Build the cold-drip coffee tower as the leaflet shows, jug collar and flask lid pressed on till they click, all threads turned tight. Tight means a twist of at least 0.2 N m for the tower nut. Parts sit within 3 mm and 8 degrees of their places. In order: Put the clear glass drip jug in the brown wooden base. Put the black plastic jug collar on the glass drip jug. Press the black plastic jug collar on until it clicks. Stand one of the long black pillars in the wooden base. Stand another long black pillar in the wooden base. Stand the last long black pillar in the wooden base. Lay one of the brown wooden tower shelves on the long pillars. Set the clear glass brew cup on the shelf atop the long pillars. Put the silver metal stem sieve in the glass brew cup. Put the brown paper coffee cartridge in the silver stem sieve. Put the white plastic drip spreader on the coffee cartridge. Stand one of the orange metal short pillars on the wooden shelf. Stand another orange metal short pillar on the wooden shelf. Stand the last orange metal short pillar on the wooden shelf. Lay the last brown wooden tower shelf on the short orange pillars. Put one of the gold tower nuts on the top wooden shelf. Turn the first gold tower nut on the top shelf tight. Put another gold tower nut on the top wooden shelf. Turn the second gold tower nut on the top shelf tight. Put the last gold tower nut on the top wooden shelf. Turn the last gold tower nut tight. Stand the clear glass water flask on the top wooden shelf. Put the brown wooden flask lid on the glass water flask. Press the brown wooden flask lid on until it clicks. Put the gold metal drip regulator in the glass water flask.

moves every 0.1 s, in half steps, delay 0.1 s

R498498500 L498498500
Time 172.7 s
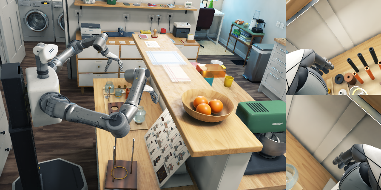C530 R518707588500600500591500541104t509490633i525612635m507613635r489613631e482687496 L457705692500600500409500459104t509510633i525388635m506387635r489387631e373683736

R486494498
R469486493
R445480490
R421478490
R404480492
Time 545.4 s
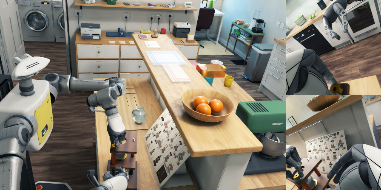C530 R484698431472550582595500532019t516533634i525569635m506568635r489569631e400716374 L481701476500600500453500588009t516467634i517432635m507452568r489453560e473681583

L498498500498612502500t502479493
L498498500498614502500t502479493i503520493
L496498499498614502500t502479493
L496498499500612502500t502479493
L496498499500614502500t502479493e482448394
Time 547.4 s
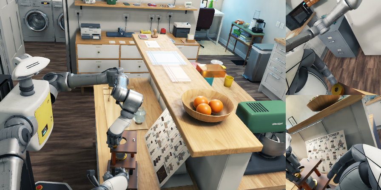C530 R484698431472550582595500532019t516533634i525569635m506568635r489569631e400716374 L481700476500600502548498588016t515472635i516428636m507452568r489454561e471662576

L497498504496392499500i500499500m500501508r500503507e471414556
L495498503496396499500r500501506
L495498503496400499500m499499504
L496498501498402498500m499500502
L498498502498396498500m500500502r500500501
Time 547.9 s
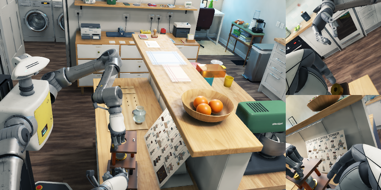C530 R484698431472549582595500532019t516533634i525569635m506568635r489569631e400716374 L481700477499600501465499594018t515473634i516425636m507453577r489457570e463641588

L498498500498390498500m500500502e474450429
L498498500500386498500m500500502
L496500499501386496500m500500502
L498502502503386496500e461466383
L498502502502398498500
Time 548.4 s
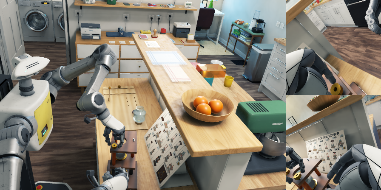C530 R484698431472550582595500532019t516533634i525569635m506568635r489569631e400716374 L481701476499600499401499512018t515473634i516425636m507453580r489457571e456628571

L496500501502438498500
L497500504503476496500
hold
hold
L498498502500500500500t500497500i500503500
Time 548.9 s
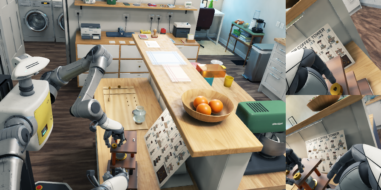C530 R484698431472550582595500532019t516533634i525569635m506568635r489569631e400716374 L481701477500600500403500474018t515473634i516425636m507453580r489457571e451625557

Lt501494500i500506500
L498498502i500506500
L497498504500502500500t501495500i501507500
Lt500499499i500503499
L497498504500506500500t501493498i501508498m500500499
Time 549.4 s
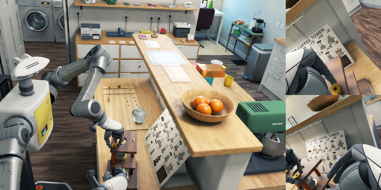C530 R484698431472550582595500532019t516533634i525569635m506568635r489569631e400716374 L481701476500600500403500475011t515469635i517431636m507453580r489457571e451625557

L498498502500528500500t501488496i502513496m500500496r500500497
L498498502500556500500t501484496i502516495
L497498504500584500500t501485496m500500496r500500497e530520579
L497498504498602502500t501485496m500500497r500500497
L497498504498610502500t501485496m500500497r500500497e535546600
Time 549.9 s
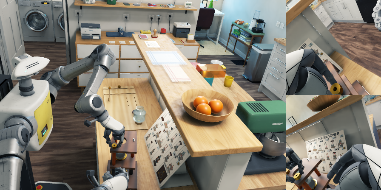C530 R484698431472550582595500532019t516533634i525569635m506568635r489569631e400716374 L481701476500600501402500521009t516467634i516432636m507453576r489456568e455627567

L497498504498612502500t501486496m500500497r500500497
L495498503498608502500t501485496m500500497r500499497
L497498504498604502500t501486496i503516495m500500497r500499497
L498496502498602502500t501486496m500500497r500499497
L498496502498600502500t501487496m500500497e542600506
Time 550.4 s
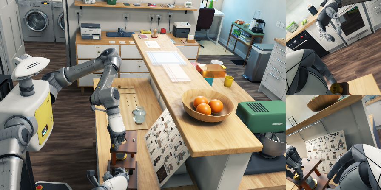C530 R484698431472550582595500532019t516533634i525569635m506568635r489569631e400716374 L481701477501600502463499593009t516467634i516431636m507453571r489455563e462639587

L498498502498602502500t500487496m500499497r500499498e548624479
L498498502499608504500t501486496
L496496501499612504500t501486496r500498499
L496496501500614502500t501487496
L496498501502612502500t501487496e494530378
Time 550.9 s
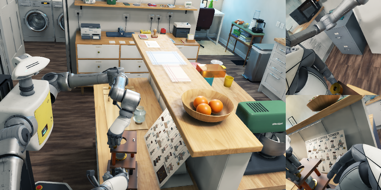C530 R484698431472550582595500532019t516533634i525569635m506568635r489569631e400716374 L482701476501600499555500583009t516467634i517431636m507452568r489454560e471663580

L495498503502612502500t501487496
L495496503502588502500t501487496e477490387
L495496503502546500500t501487496
Lt501486496
Lt501486496
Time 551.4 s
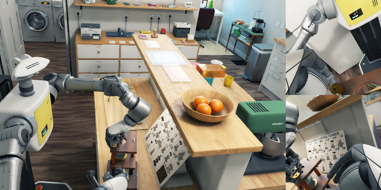C530 R484698431472549582595500532019t516533634i525569635m506568635r489569631e400716374 L481701476500600499596500528009t516467634i517431636m507452568r489453560e469666557

Lt501486496
Lt501493499i501508498
L495496503502496500500t500501500i501500500
L495496503502476500500i500499500
L497494504500446500500
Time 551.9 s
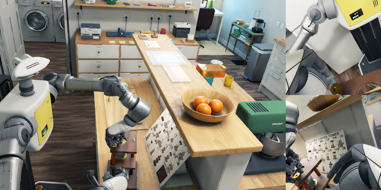C530 R484698431472550582595500532019t516533634i525569635m506568635r489569631e400716374 L481701476500600500595500530012t515469634i517431636m507452568r489453560e468665556

L497492504500418500500t500500499i499499500e513488587
L497492504498398500500i500499500e508470606
L497494504498390500500t499504500i500496500
L497496504498386500500
L496498501496390499500t500502500
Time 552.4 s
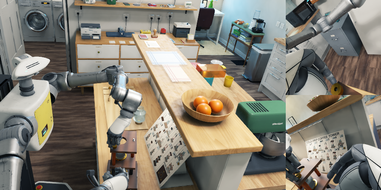C530 R484698431472550582595500532019t516533634i525569635m506568635r489569631e400716374 L482700477500600502542498591016t515471634i517427636m507452568r489453560e470659578

L494496501496398499500m500501505r500502505e459394542
L496496501496404499500m500502508r500503507
L495496503498406498500t500501500m499501509r500503507
L495498503498408498500i500501499m499500507r500501506
L498498502498400498500m500499504e469442453
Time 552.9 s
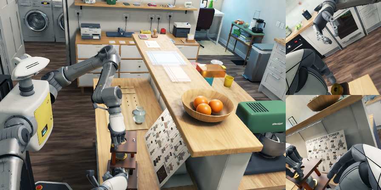C530 R484698431472549582595500532019t516533634i525569635m506568635r489569631e400716374 L481700477499600501455498589017t515472634i517425636m507454576r489456567e460635587

L498500502498392498500i499501500r500500503
L498498500499388496500i499500500m500500502e463452407
L498500500501388496500
L498500500502386498500e456468380
L498502502502388498500
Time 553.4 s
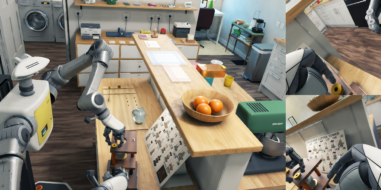C530 R484698431472550582595500532019t516533634i525569635m506568635r489569631e400716374 L481701477499600499401499512017t515473634i516426635m507453580r489456571e451622569

L496502501503420496500
L495500503503464496500
L497498506502490498500
hold
L498498502
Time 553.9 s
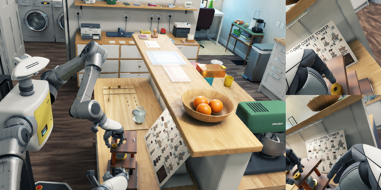C530 R484698431472550582595500532019t516533634i525569635m506568635r489569631e400716374 L481701477500600500406500466017t515473634i516426635m507453580r489456571e445619552

L498498500500502500500t500497500i500504500
L498498502500504500500i500505500
L497498504500504500500t500497500
L497498504500504500500t500497501i500505500
Li500505500
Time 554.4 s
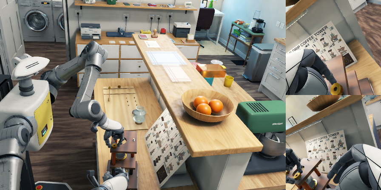C530 R484698431472550582595500532019t516533634i525569635m506568635r489569631e400716374 L481701477500600500405500468013t515470634i516430635m507453580r489456571e445619553

L498498502500502500500t501497500i500501500
L498498502500502500500i500503499
L498498502500504500500t500492497i501509497m500500498r500500499
L498498502500526500500t501487496i502515495m500500496r500500497
L498498502500554500500t501485496i503516495e519504549
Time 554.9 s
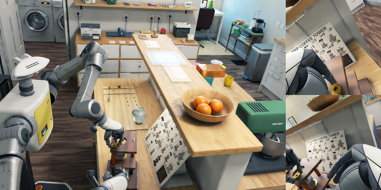C530 R484698431472550582595500532019t516533634i525569635m506568635r489569631e400716374 L481701477500600501404500472010t515468634i516431635m507453579r489456571e446619553

L497498504498582500500t501486496m500500497r500500497
L497498504498602500500t501486496m500500497r500500497e542528599
L497498504498610502500t501486496m500500497r500500497
L496498501498612502500t501486496m500500497r500500497e540548595
L496498501498608502500t501487496m500500497r500499497
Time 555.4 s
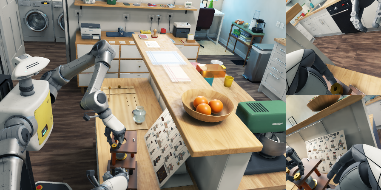C530 R484698431472550582595500532019t516533634i525569635m506568635r489569631e400716374 L481701477500600501415499552009t516467634i517432635m507453574r489456566e454624574

L495498503498600502500t501487496m500500497r500499497
L495498503498596502500t501487496m500500497r500499497
L496498501498594502500t501488496m500500497e551600524
L496498501498594502500t501488497m500499497r500499498e562636505
L497498504499600504500t501487496
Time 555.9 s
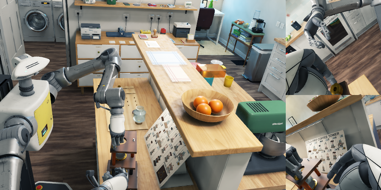C530 R484698431472550582595500532019t516533634i525569635m506568635r489569631e400716374 L481701476501600501488500599009t516467634i517432635m507453569r489455561e463639588

L495498503502608502500t501487496r499498499
L496498501500612502500t501488497i502516495
L495498503500612502500t501488497
L495498503502612500500t501487497e494528370
L495498503502608498500t501487496e480498365
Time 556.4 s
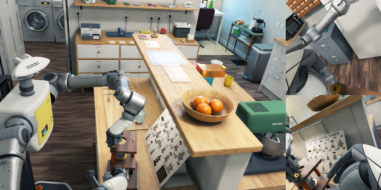C530 R484698431472550582595500532019t516533634i525569635m506568635r489569631e400716374 L481701476500600498576501565009t516467634i516432635m507452568r488453560e471665573

L495498503502572500500t501487496
Lt501487496
Lt501485496
L497498506503500496500t501485496i502514496
L497498504t501485496
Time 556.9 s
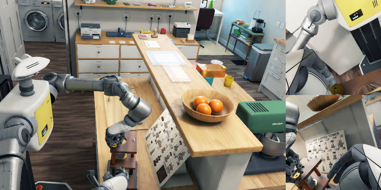C530 R484698431472550582595500532019t516533634i525569635m506568635r489569631e400716374 L481701476499600499596502528010t515468634i517433635m507452568r488453560e469665556

Lt501488497i502511497
L497498504502496498500t500496499i500504499
L497498504502490498500t500501500i500500499
L497496504502462498500i500499500e507494531
L499494504500430498500
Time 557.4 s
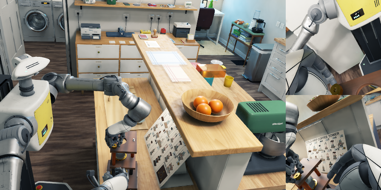C530 R484698431472550582595500532019t516533634i525569635m506568635r489569631e400716374 L481701476499600500595501532012t515470634i516432635m507452568r488453560e469665557

L499492504500406498500t500500499i500499500e512478597
L499494504498392498500t500502500i500498500e502458609
L499494504498386498500t500503500i500497500
L497496504498386500500t500502500
L496496501496394499500i500498499e460394553
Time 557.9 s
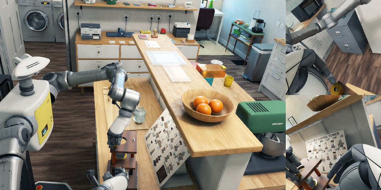C530 R484698431472550582595500532019t516533634i525569635m506568635r489569631e400716374 L481700477500600502534498594016t515472634i516427636m507452568r488453560e469656580

L496498501496400497500i500500499e444374522
L497496504496404497500i500499500m500501506r500502505
L495496503496408497500r500501505
L495498503498410498500t500500501m500500506r500501506
L498500502498402498500m500500503r501501506e464446442
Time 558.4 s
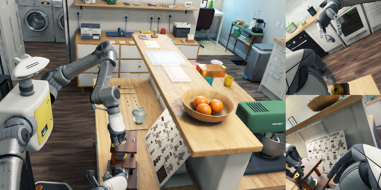C530 R484698431472550582595500532019t516533634i525569635m506568635r489569631e400716374 L481700477499600501449499586017t515472634i516426635m507453573r489454564e457628585

L498500502498392498500m500500502
L498498502499386496500m500500502r501502504e456454400
L498500502501386496500m500500502r500501502
L498500502503386496500m500500502e450476377
L498502502502394498500m500500502
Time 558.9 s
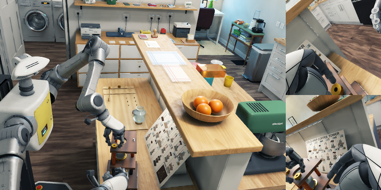C530 R484698431472550582595500532019t516533634i525569635m506568635r489569631e400716374 L481701476499600500400499505017t515472635i516426635m507453576r489457571e447617565

L496500501503432496500m500500502
Lm500500502
Lm499500502
L499498506
hold
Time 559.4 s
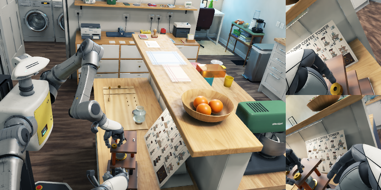C530 R484698431472550582595500532019t516533634i525569635m506568635r489569631e400716374 L481701477500600500406500466017t515472635i517426635m507453579r489457571e441615550

hold
hold
L500498502
L500498502
hold
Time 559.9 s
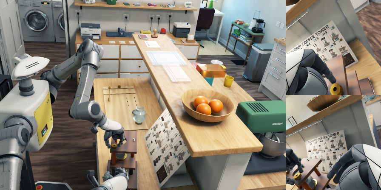C530 R484698431472550582595500532019t516533634i525569635m506568635r489569631e400716374 L481701476500600501406500466017t515472635i517426635m506453580r489457571e441615549

hold
Lt501497500i500501500
L498500502498500500500t501494500i500505500
L498500502498502500500
Lt501495500i500505500
L497498504500502500500t500500499i500505500
L497498504500508500500i500503500
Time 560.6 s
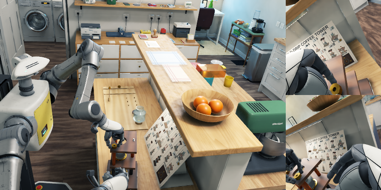C530 R484698431472550582595500532019t516533634i525569635m506568635r489569631e400716374 L481701476500600500406500467011t515469635i517430636m506453580r489457571e441616550

L498498502500534500500t501493498i500506498e510500526
L498498502500562502500t501486497i501510497m500500497r500500497
L497498504500588502500t502482496i502515495
L497498504498604500500t501484496m501500496r500500497e547526604
L499498504498612500500t501484495m500500497r500500497
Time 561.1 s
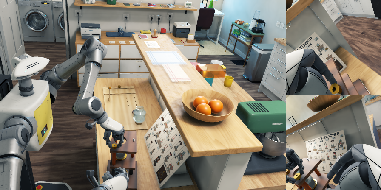C530 R484698431472549582595500532019t516533634i525569635m506568635r489569631e400716374 L481702476500600501400499507009t516467634i516431635m506453578r489456569e446616561

L497498504498612502500t501484495m500500497r500500497e546546596
L499498504498606502500t501484495m500500497r500500497
L500498502496598501500t501485496m500500497r500499497
L500498502496594501500t501485495m500500497r500499497
L500496502498592502500t501485495m500500497r500499497e551588526
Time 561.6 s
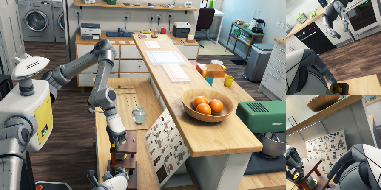C530 R484698431472550582595500532019t516533634i525569635m506568635r489569631e400716374 L481702476500600501449499586009t516467634i516431635m507453573r489456564e455626583

L500498500498592502500t501484495m500500497
L500498500500600502500t501484496m500499497r500499498
L500496502500610502500t501484496
L500496500500614502500t501484496r500498499e531598416
L498498500500614502500t500484495m500499499
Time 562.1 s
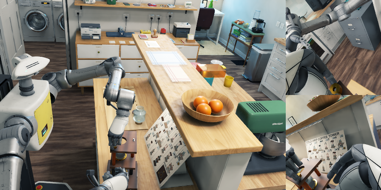C530 R484698431472550582595500532019t516533634i525569635m506568635r489569631e400716374 L481702476501600501534499594009t516467634i516431635m507452568r489455561e468653583

L498498500500614502500t500484495e497544372
L498496500500604502500t500484495
L496496499502564502500t500485496
Lt500485496
Lt500485495
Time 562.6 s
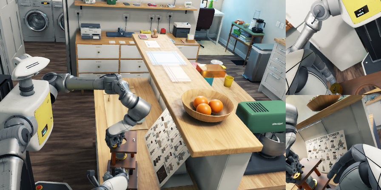C530 R484698431472550582595500532019t516533634i525569635m506568635r489569631e400716374 L481702476500600499594500533009t516466634i516431635m507451567r489453560e469664558

Lt500484495
Lt500485495
L496498499t500485495e500512488
Lt500485495e502526486
Lt500489497i502510497e502530486
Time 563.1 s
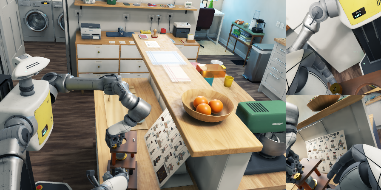C530 R484698431472550582595500532019t516533634i525569635m506568635r489569631e400716374 L481702476500600500595500532010t516467634i516431635m507451567r489453560e468664557

L496496499498498500500t500497499i500503499
L496496499500488500500t500501500i500499500
L496494499500454498500
L498494502500418498500i500499500
L497492506498398500500t500499500i500498500
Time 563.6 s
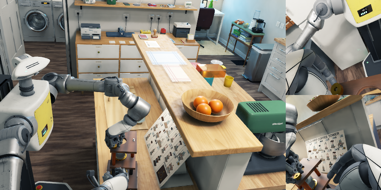C530 R484698431472549582595500532019t516533634i525569635m506568635r489569631e400716374 L481701476500600501589499545013t515470634i517430635m507451567r489453560e470668561

L497492508498390500500t500502500i500496500e504474608
L495496503498388500500t500503500e493454596
L496496501496388499500m500501502r500501502
L496498501496390499500m500501506r500502505
L495498503496392499500r500501506
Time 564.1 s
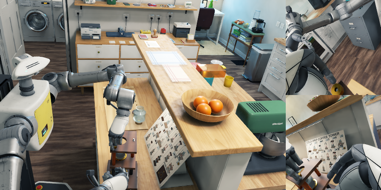C530 R484698431472550582595500532019t516533634i525569635m506568635r489569631e400716374 L482701476500600502512498599017t515472634i517426635m507451568r489453561e470658585

L495498503496390497500m500500507r500501506
L496498501498388498500m500499504r500501505e481442467
L496498501498388498500m500499504r500502504
L498498500500388498500m500500502r500501503
L498498500501386496500m500500502e473454401
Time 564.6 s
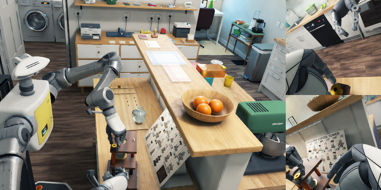C530 R484698431472550582595500532019t516533634i525569635m506568635r489569631e400716374 L481701476499600500423499564018t515473634i517426635m507452576r489456569e464642583

L498498502503386496500
L498500502503386496500m500500502e457458382
L497502504502394498500e456466388
L495500503502432498500
Lm500501501
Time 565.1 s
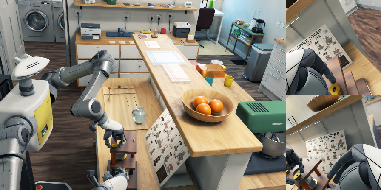C530 R484698431472550582595500532019t516533634i525569635m506568635r489569631e400716374 L481702476499600499405499469018t515473634i517426635m507452579r489456571e456631557

L499498506502496498500
L499498504
Lt500498500i499501500
L496498501500504498500t501495500i500505500
L497498504500506498500t501495500
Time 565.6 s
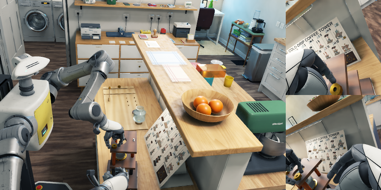C530 R484698431472550582595500532019t516533634i525569635m506568635r489569631e400716374 L481702476500600500409500458017t515472634i516426635m507453580r489456571e454631553

L499498504500504500500t501495500i500505500
L499498504500504500500t500499500i500505500
Lt500495499i500505499
L497498504500506500500t501489497i502510497m500500497r500500497
L498498502500530500500t501484495i502514495
